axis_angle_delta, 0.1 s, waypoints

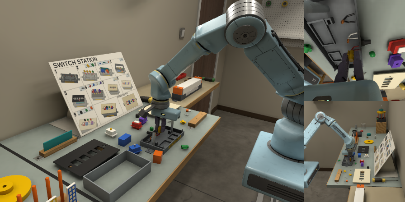R 513 212 39, 0 0 -100, 100 6 0, 13. Camera 125 903 437, 49 -80 -34, -84 -54 5

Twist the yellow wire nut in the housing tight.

position: -0.1 -0.3 0.1; rotation: 0.00 0.00 -1.00 28.5; gripper: 1.1
